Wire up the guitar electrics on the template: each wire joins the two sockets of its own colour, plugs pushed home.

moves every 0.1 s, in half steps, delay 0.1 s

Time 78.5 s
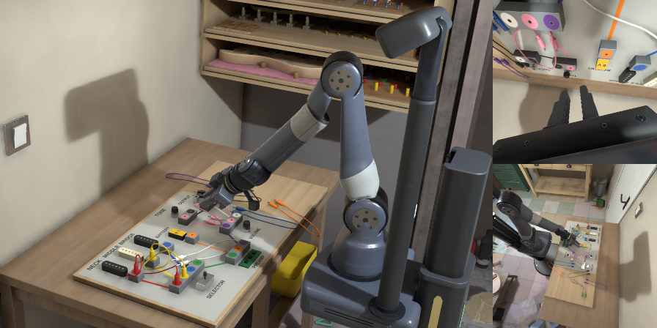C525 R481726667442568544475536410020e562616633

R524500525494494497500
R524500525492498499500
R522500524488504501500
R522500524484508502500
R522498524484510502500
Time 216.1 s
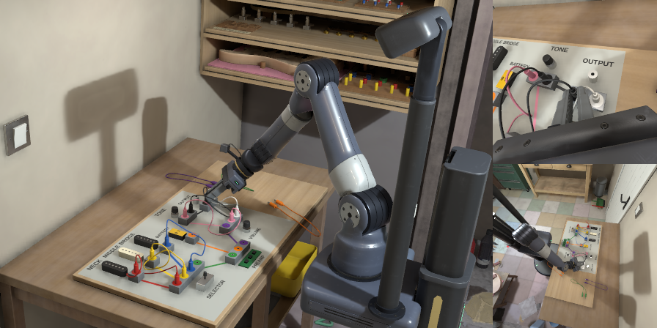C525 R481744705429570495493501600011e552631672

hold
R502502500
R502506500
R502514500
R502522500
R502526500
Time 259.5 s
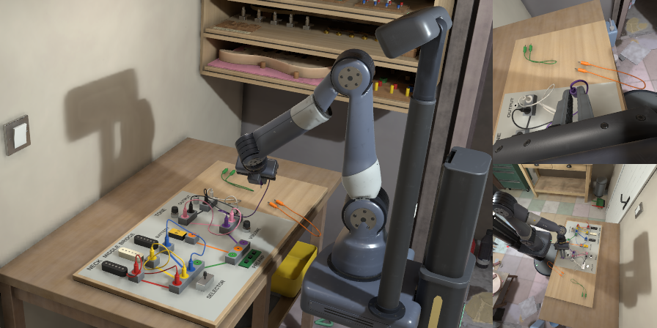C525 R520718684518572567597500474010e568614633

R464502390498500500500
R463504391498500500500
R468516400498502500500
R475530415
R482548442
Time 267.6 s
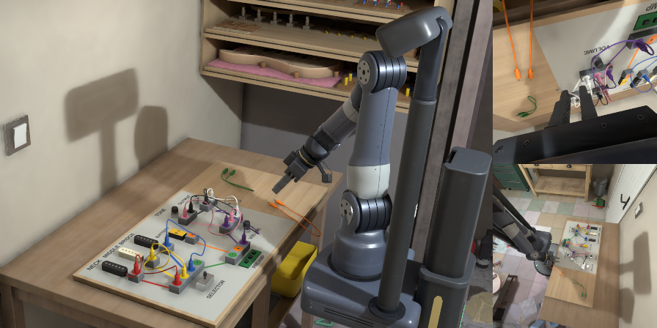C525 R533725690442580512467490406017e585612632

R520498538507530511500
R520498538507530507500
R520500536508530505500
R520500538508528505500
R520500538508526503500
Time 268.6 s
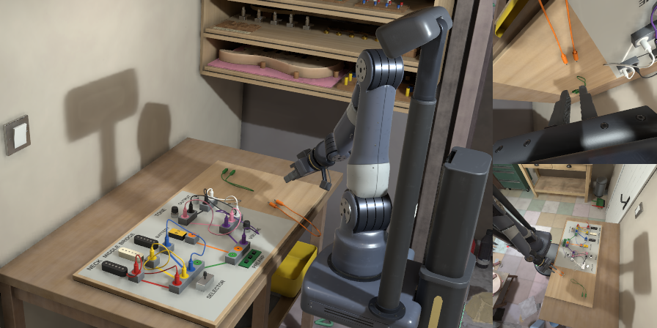C525 R544727710451571551426498433017e584613636

R507546513
R504552504500502498500
R502552502
R500552500
R500542500
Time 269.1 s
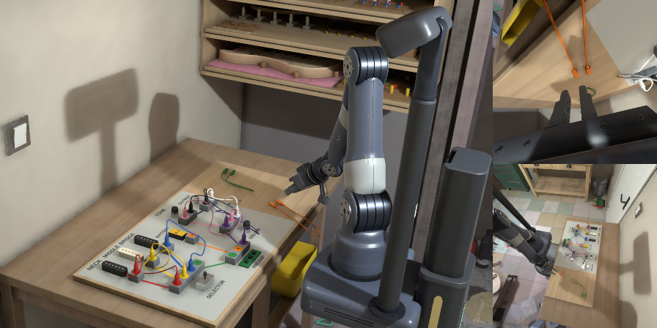C525 R546740712455572552424499435017e580616654

R500528500
R502514500
hold
hold
hold
hold
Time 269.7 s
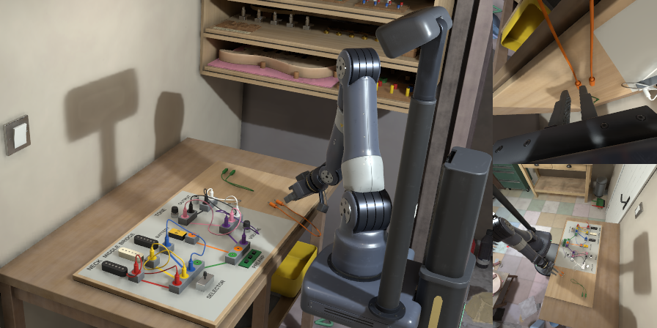C525 R546746712455572553424500435017e577620664

hold
R498500498
hold
R498500498
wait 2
R491502509
R480506518502502500500
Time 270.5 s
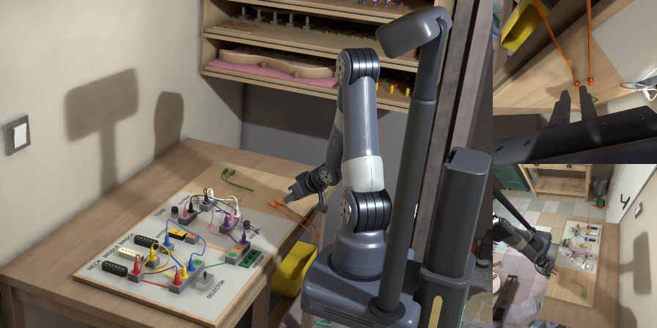C525 R545746712455572553424500435017e577620664

R474510521
R471512523
R482516516
R493520505
R500518500
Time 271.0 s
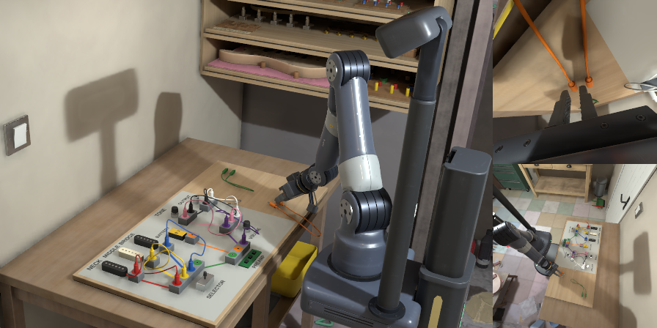C525 R539749717455572553423500436017e572624669

R500514500
R500508500
hold
hold
R500502500500500500483
hold
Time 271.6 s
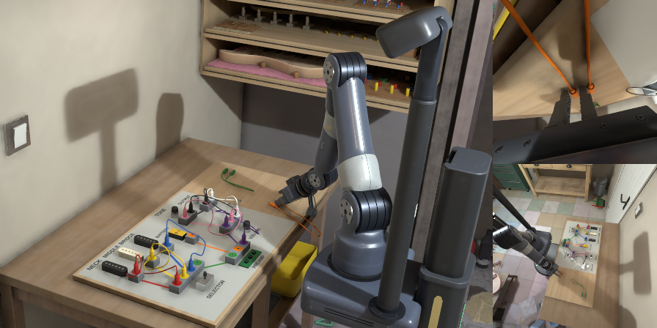C525 R539752717455571554423500436017e570626673

hold
hold
hold
hold
R502484502
R502466502
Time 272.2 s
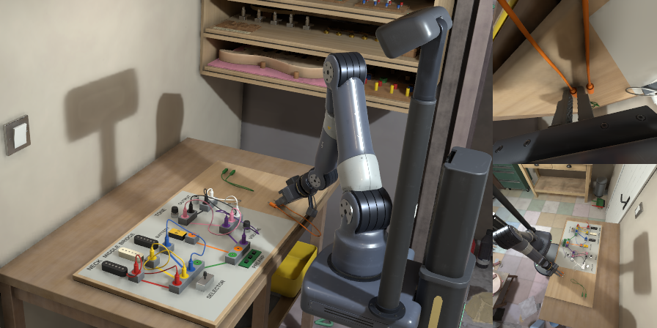C525 R539752717455571553423500436011e570626673

R502458500
R500462498
R500458498
R500452500
R500450500
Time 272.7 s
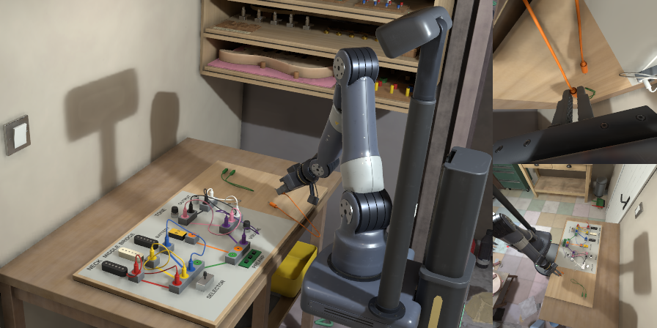C525 R539740717455571554423500436011e575619660

R500450500
R500450500
R500450500
R500452498
R498452496500498498500
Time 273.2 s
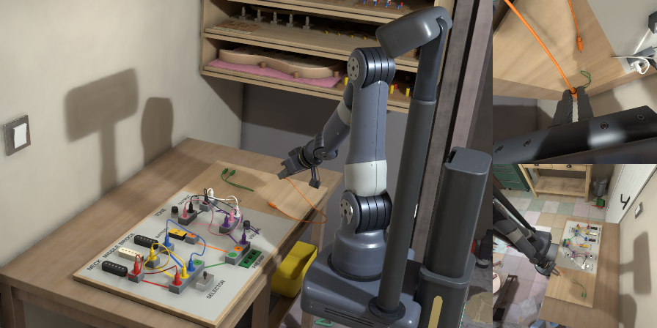C525 R539726718455571554423500436011e581614644

R495458487507492491500
R491468475514486483500
R484482464521478474500
R481492456525470469500
R479498453528466467500
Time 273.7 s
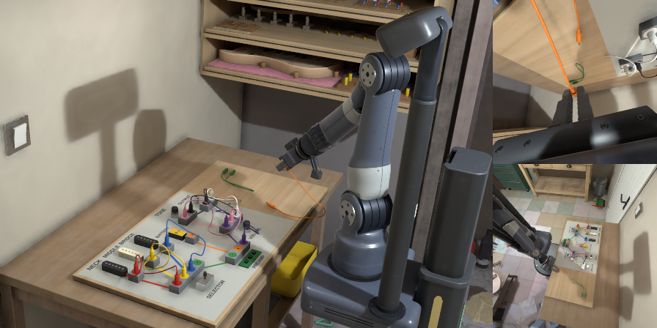C525 R536717711459571558434521427011e586612629

R481498454528464467500
R479500453528462465500
R479500452528462465500
R479500452528462465500
R479500450528464465500
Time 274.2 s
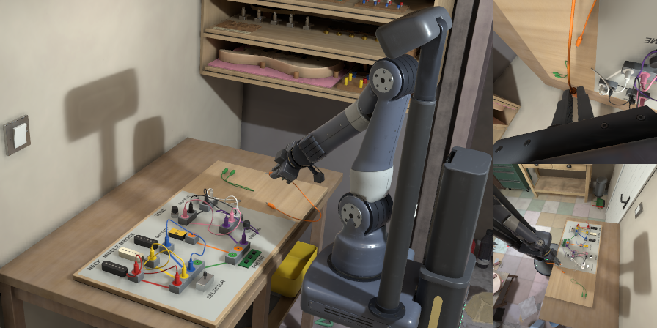C525 R531717698461568562475557422011e591613623

R477500449525466469500
R479500452523470470500
R479500452521472472500
R477502451517474474500
R477500451515476473500
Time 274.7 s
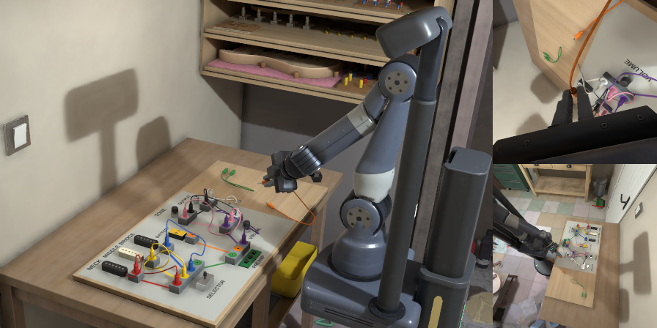C525 R525717684461565566517575436011e596613623

R479500452517476472500
R479500452515478469500
R477502451516478467500
R477502451514480467500
R479500452514482467500
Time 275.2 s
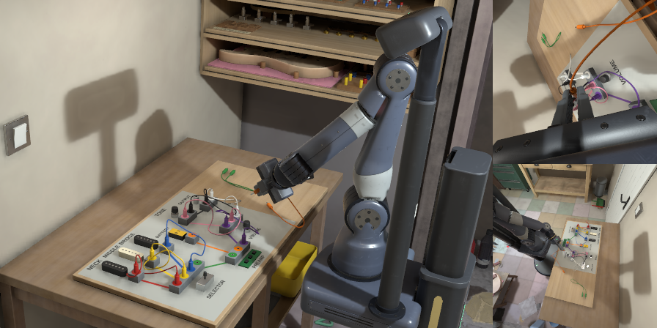C525 R519717670466565568552573456011e592613627

R479500452514482465500
R479500452512484465500
R479500452510488463500
R479500452508492463500
R479500452506494462500
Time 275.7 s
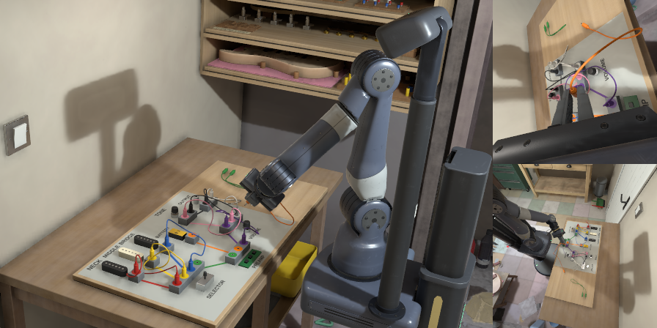C525 R513717656479567571579554473011e580613627

R479500452504496460500
R481500454502498460500
R481500454500500462500
R481504454496502461500
R481510456492504463500
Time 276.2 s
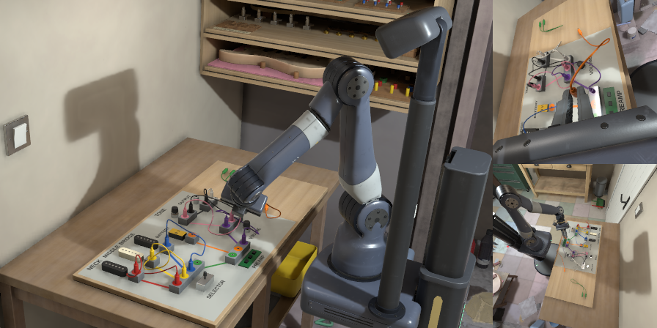C525 R507717642503569572595522476011e564616620

R484526462491502469500
R491544475492502479500
R495560487495502487500
R498568498
R502562502
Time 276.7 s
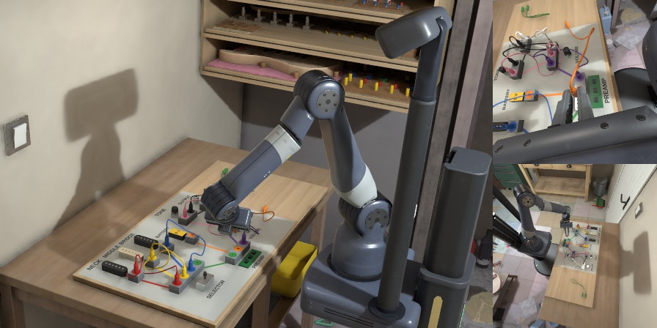C525 R504729635520570568596499473011e547623614

R504546502
R502526502
R502508502
R502500502
hold
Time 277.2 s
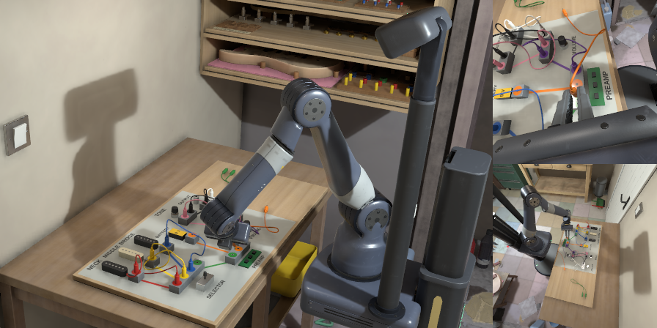C525 R504737635520571568596499473011e540627612

hold
hold
hold
R504498502
hold
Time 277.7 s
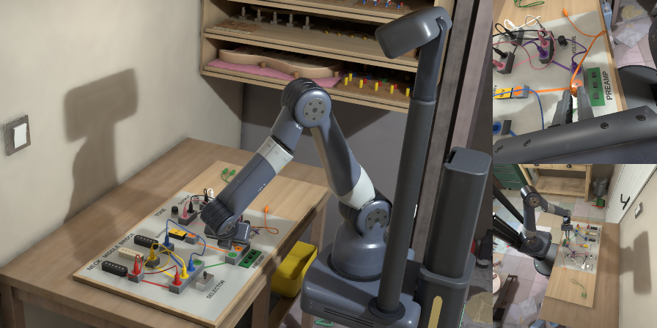C525 R504737635520571568596499473011e540627612

hold
hold
hold
R506502519
R510502535
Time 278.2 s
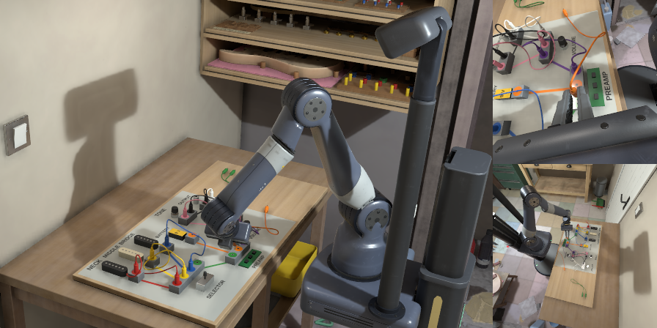C525 R505737635520571568596499473011e540627612

R510500535
R509500527
R506500515
hold
hold
